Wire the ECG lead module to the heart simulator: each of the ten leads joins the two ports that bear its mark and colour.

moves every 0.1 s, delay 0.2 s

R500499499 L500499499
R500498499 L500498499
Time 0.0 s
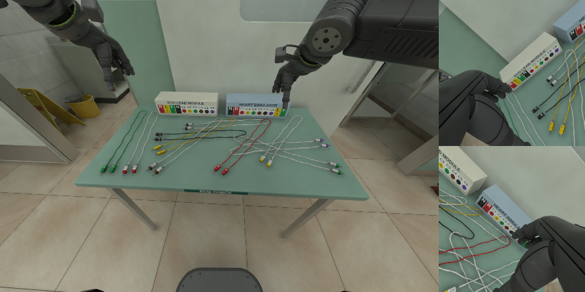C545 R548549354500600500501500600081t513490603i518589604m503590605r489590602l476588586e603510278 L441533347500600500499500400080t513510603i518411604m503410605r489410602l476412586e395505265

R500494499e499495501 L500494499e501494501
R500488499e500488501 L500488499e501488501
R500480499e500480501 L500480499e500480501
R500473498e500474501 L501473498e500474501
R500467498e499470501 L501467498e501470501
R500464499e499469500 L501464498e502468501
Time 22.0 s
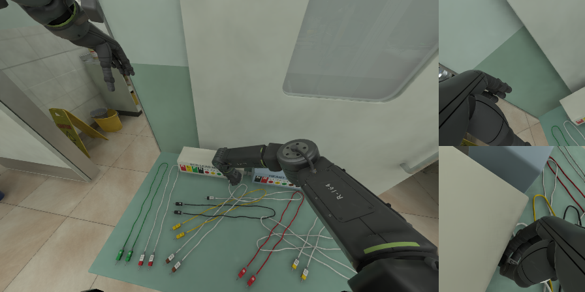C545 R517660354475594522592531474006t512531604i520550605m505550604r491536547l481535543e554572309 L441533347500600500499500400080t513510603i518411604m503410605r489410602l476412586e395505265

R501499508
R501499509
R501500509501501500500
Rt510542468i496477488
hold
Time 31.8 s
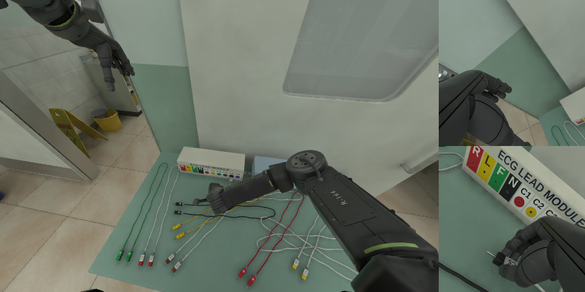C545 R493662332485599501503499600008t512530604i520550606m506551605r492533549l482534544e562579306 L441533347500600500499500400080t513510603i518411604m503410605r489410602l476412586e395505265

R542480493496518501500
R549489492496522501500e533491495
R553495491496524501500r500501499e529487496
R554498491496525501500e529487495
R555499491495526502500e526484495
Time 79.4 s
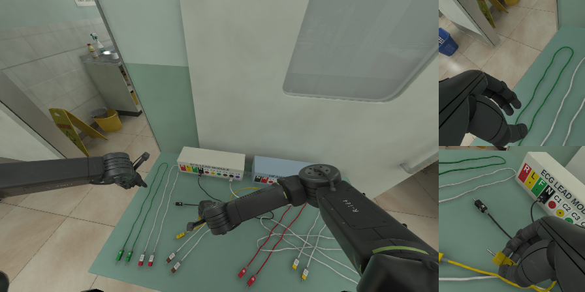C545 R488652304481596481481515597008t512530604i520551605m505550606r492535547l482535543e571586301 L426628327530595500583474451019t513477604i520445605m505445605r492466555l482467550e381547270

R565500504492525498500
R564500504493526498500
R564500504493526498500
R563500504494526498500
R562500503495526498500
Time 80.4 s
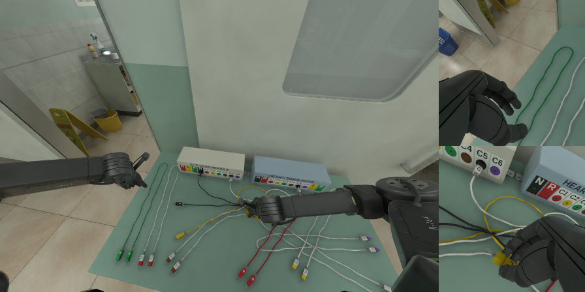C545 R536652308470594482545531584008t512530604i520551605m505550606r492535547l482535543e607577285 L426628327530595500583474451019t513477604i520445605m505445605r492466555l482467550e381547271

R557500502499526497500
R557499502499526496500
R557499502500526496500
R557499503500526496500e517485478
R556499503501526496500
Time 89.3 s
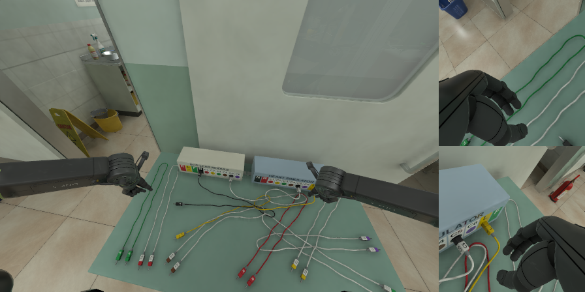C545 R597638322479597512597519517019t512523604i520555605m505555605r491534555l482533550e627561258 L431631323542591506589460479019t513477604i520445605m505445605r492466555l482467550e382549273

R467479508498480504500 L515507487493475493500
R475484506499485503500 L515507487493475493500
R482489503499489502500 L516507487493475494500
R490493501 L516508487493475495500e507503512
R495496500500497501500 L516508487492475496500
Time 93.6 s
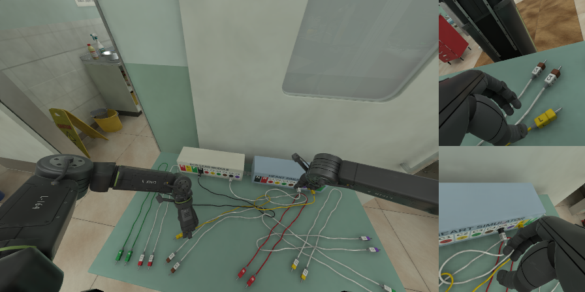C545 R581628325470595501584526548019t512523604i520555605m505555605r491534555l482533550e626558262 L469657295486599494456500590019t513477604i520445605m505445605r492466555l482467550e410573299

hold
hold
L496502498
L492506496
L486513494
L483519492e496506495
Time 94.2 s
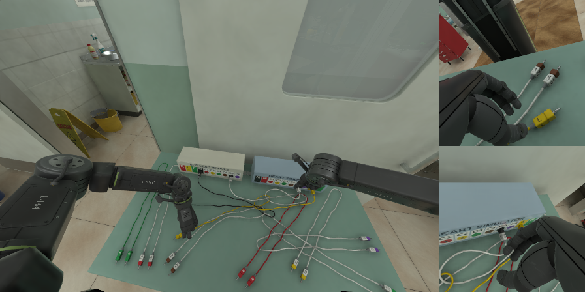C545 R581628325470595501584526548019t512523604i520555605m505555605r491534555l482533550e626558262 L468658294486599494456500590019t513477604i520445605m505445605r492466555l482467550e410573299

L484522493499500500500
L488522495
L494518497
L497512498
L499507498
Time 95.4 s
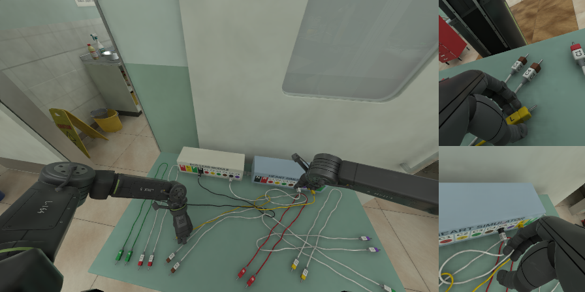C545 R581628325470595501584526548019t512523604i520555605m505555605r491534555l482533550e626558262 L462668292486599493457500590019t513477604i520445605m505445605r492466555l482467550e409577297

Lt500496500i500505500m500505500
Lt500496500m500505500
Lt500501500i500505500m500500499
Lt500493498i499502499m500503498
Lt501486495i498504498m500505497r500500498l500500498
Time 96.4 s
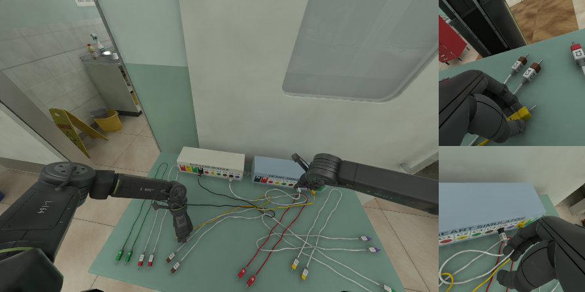C545 R581628325470595501584526548019t512523604i520555605m505555605r491534555l482533550e626558262 L462668292486599493457500590008t513471604i520450605m505451605r492466553l482467548e409577297

hold
L500498499r500500498l500500498
L500495499
L501487500r500500498l500500498
L502476501501501500500
L503468503501503500500
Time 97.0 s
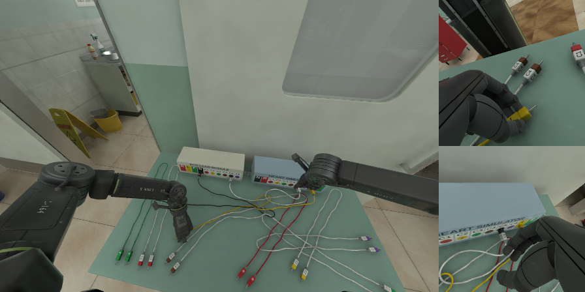C545 R581628325470595501584526548019t512523604i520555605m505555605r491534555l482533550e626558262 L462667292486599493457500590008t513471604i520451605m505451605r492467550l482467545e409577297

L504464505502505499500r499499499l500499499
L503467508502510499500
L502475511503514498500
L500484514504519498500
L498491515504522498500t501483494i498508497r500499499l500499499
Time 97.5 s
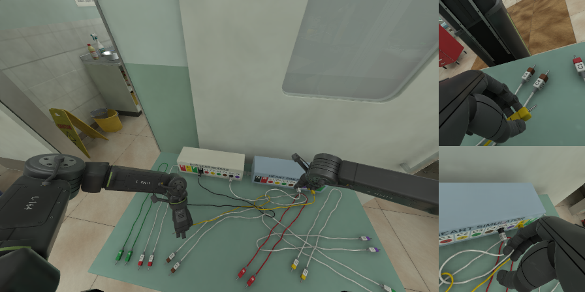C545 R581628325470595501584526548019t512523604i520555605m505555605r491534555l482533550e626558263 L464656294486599496462499593008t513471604i520451605m505451605r491466548l482466543e407571298

L497496517505524498500
L496498517505525498500e515492511
L496499517505525498500e517487513
L495499517505525498500e517483513
L495499517505525498500
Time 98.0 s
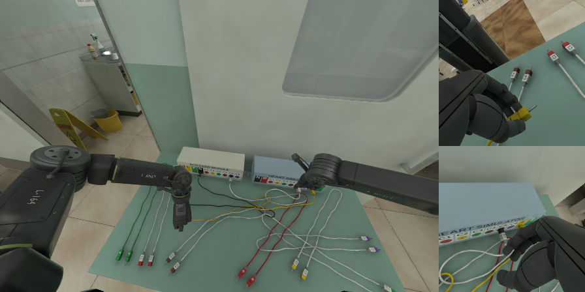C545 R581628325470595501584526548019t512523604i520555605m505555605r491534555l482533550e626558262 L463653301490599505491494599008t512471604i519451605m505451605r492465547l482465542e411567301

L495499517505525498500
L496499517505525499500e515489509
L495499517504525499500e517485510
L495499518504526499500e518485510
L495499518504526499500
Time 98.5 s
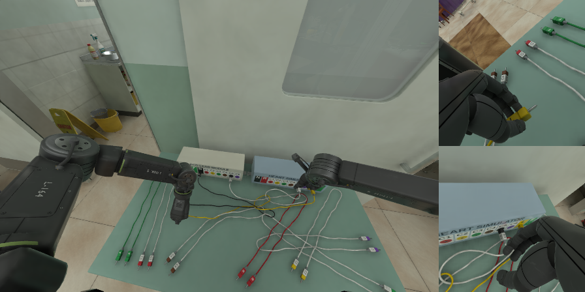C545 R581628325470595501584526548019t512523604i520555605m505555605r491534555l482533550e626558262 L462652308496599514524488596008t512471604i519451605m505451605r492465547l482465542e417562305

L495499518504525499500
L495499517504525500500
L495499517503525500500
L495499517503525500500
L496499518503525500500
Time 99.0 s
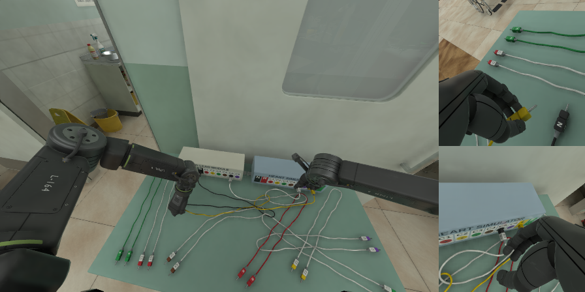C545 R580628325470595501584526548019t512523604i520555605m505555605r491534555l482533550e626558262 L460652315502598519554483582008t512471604i519451605m505451605r492465547l482465542e422557308

L495499519503525500500
L495499519503526501500
L495499519503526501500
L495499518502526501500
L495499518502525501500
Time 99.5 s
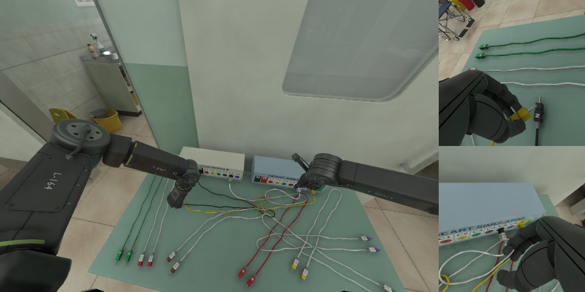C545 R580628325470595501584526548019t512523604i520555605m505555605r491534555l482533550e626558262 L459652323509597521579480559008t512471604i519451605m505451605r492465547l482465542e424555309

L495499519502525502500
L495499520502526502500
L495499520502526502500
L495499519502526502500
L496499519502525503500
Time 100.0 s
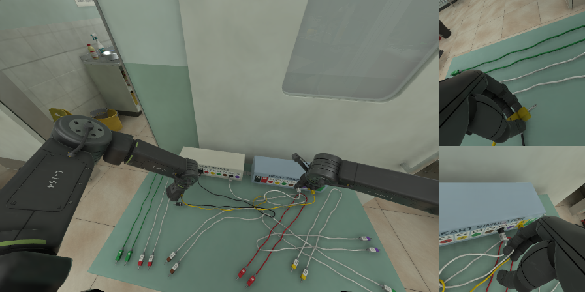C545 R580628325470595501584526548019t512523604i520555605m505555605r491534555l482533550e626558262 L458652331514597519594481528008t512471604i519451605m505451605r492465547l482465542e426553309

L496499519501525503500
L496501520501524503500
L497504521501522503500e501504500
L498510521501518502500e498515499
L499516520501513502500e500521499
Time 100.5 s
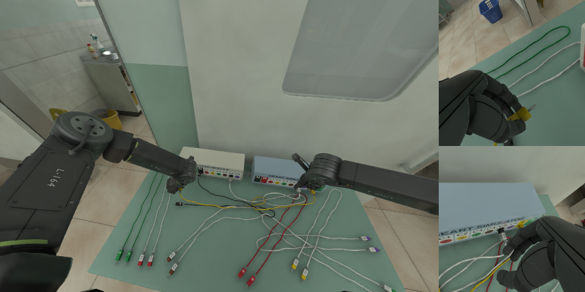C545 R580628325470595501584526548019t512523604i520555605m505555605r491534555l482533550e626558262 L456652339516598515599485492008t513471604i519451605m505451605r492465547l482465542e427552310

L499518517501508501500
R499499499 L500515513t500483494m500507497r500499500
L500511508
hold
hold
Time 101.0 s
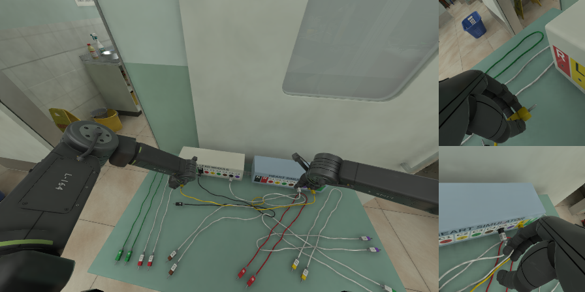C545 R581628325470595501584526548019t512523604i520555605m505555605r491534555l482533550e626558262 L457657346516598513597486481008t513472604i519451605m505451605r492465547l482465542e427557310

hold
hold
L500500504
L501501511500501500500e501509499
L503502521500502500500e504514499
L504504530500503500500e508516499
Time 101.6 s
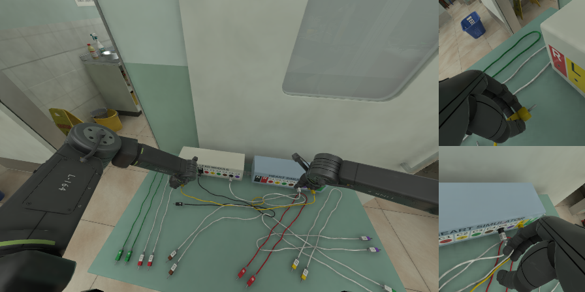C545 R581628325470595501584526548019t512523604i520555605m505555605r491534555l482533550e626558262 L457659347516598513597486481008t512471604i519451605m505451605r492464547l482465542e428559310

L504504532
L504503531501502500500
L503501526
L503500519501501500500
L501499513
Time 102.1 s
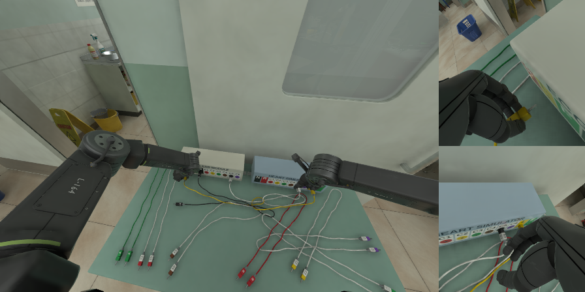C545 R580628325470595501584526548019t512523604i520555605m505555605r491534555l482533550e626558262 L459661358517598513597486478008t512471604i519451605m505451605r492464547l482465542e431564310

L501499508
hold
hold
L499500501
hold
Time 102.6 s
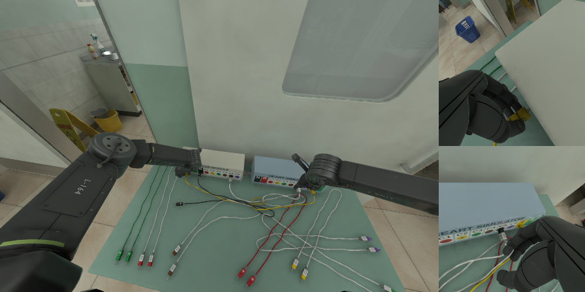C545 R580628325470595501584526548019t512523604i520555605m505555605r491534555l482533550e626558262 L459661363517598513596487477008t512471604i519451605m505451605r492464547l482465542e434566310

hold
hold
L500499501500499500500t502479491i499511496m500510495l500500501
L500499501500497500500t505465481i497518492m499517491
L501499503499495500500t508457470i496523487m499522486
L502499504499494500500i494523488m498523486
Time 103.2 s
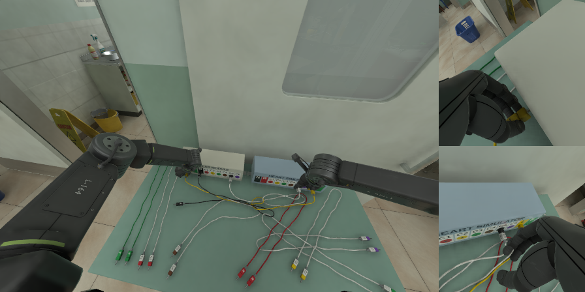C545 R581628325470595501584526548019t512523604i520555605m505555605r491534555l482533550e626558263 L459661363517598513597487478008t511471604i519451605m505451605r492464547l482465542e435567310

L504499506499494500500t508456469m497524485
L504499507499494500500t509457469
L503499507499495500500i495524487
L502499507500496500500
L503499508
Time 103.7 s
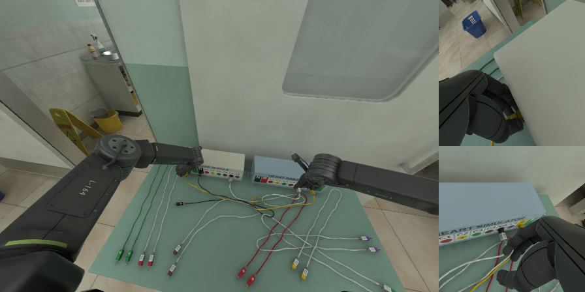C545 R581628325470595501584526548019t512523604i520555605m505555605r491534555l482533550e626558263 L460661364515598512598487485006t510470604i520451605m505451605r492464547l481465543e438568311

L503499509
L503499508t513458470m499526483
Lt513458469
L503499506
hold
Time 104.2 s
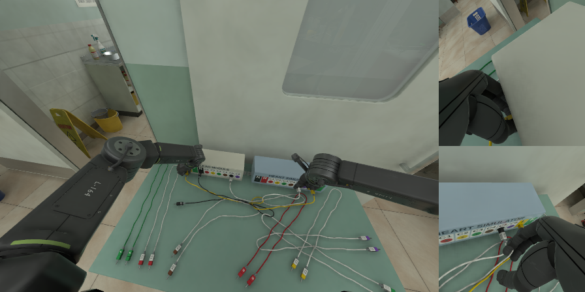C545 R581628326470595501584526548019t512523604i520555605m505555605r491534555l482533550e626558264 L460661366514598512599487489005t507469603i519451605m505450606r492464547l481465543e440570311

hold
L504499506501499499500
L505499507500497499500
L506499507500496499500
L507499507500495500500
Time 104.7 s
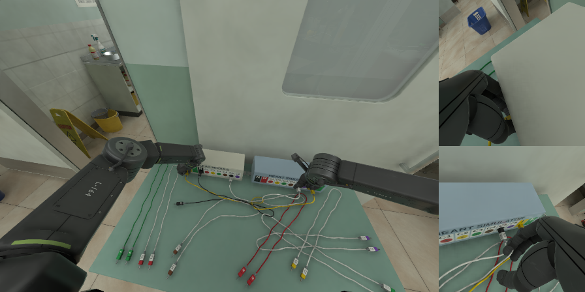C545 R581628326470595501584526548019t512523604i520555605m505555605r491534555l482533550e626558264 L460661367514598512599487490005t506469603i519451605m504450606r492464547l481465543e441570311

L507499505500496500500
L507499504
hold
hold
hold
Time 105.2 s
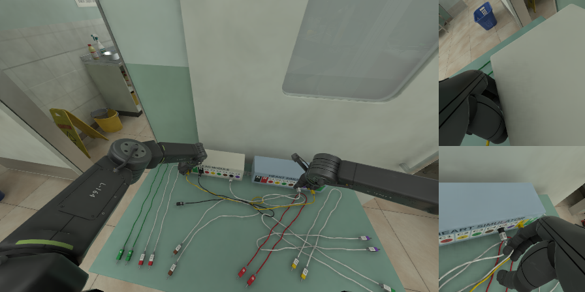C545 R581628326470595501584526548019t512523604i520555605m505555605r491534555l482533550e626558264 L461661367513598512599487496005t506468602i519451605m505449606r492464547l481465543e444571311

L504499502t510467481i498520491m499521489
L502500501t503488496i499507498m500508497
L499500499501504499500t500501500i501500500m499500500
L498501497501506499500t501502500i501499500m499499500
L497501497502509499500t501502500i501499499m499499499
L497500496502510499500t501502500i500499499m500499499
L497496496502509499500t502506500i500496499m500496499r500501501l500500501
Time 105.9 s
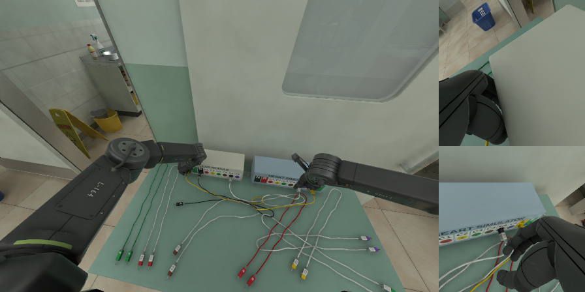C545 R581628326470595501584526548019t512523604i520555605m505555605r491534555l482533550e626558263 L461661367514598512599487494009t505469602i519448606m504447607r492464547l481465543e441570310

L496492495501507500500t504507501i501495500m501497499r500501504
L495482489501507500500t506506501i501496500m501499499r500501503l500501503
L494472481501507500500t504502502i501500501m501501500r500501506l501502505
L493463469t503500501i501502500r500501504
L492457459r500501504l500500502
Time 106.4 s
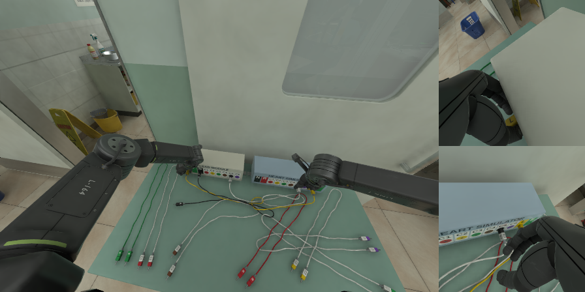C545 R581628325470595501584526548019t512523604i520555605m505555605r491534555l482533550e626558262 L460659365516598513597486482020t509476603i519443605m505444605r492465550l481465544e436567310

L492455452500502500500r500500502l500500501
L492456452l500500501
L494464460l501501502
L495474471
L497485482
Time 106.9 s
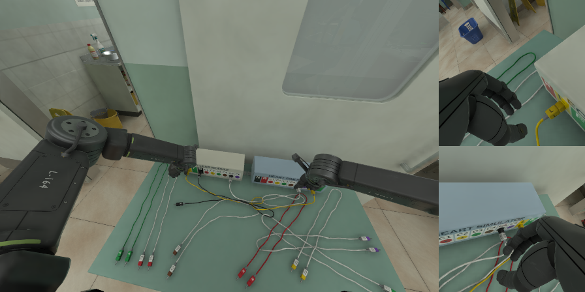C545 R581628325470595501584526548019t512523604i520555605m505555605r491534555l482533550e626558262 L457644351517598514596487477019t512477604i520445605m505445606r492466555l482467549e423552308

hold
hold
hold
hold
B499501499
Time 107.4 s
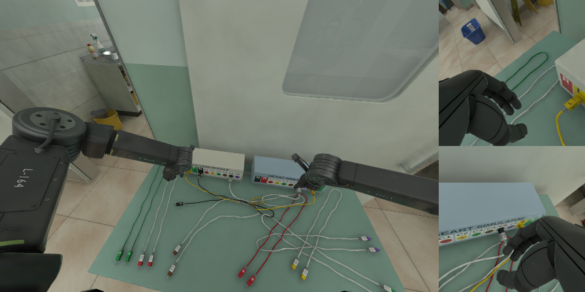C545 R581628325470595501584526548019t512523604i520555605m505555605r491534555l482533550e626558262 L456637344517598513596487477019t512477604i520445605m505445606r492466555l482467550e418547306

B497509492
B492523479
B487538465
B483548457
B483550456
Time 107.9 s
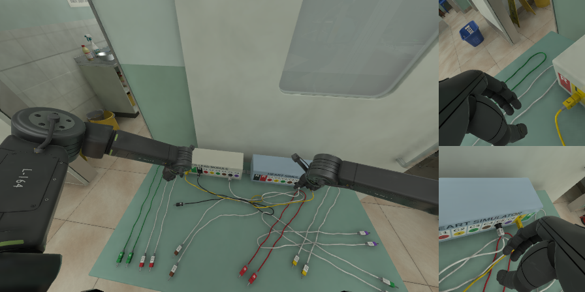C545 R579629325469595501584527548019t512523604i520555605m505555605r491534555l482533550e625558264 L455637343516598513596487477019t512477604i520445605m505445606r492466555l482467550e416547305

B485544462
B490530473
B495513487
hold
hold
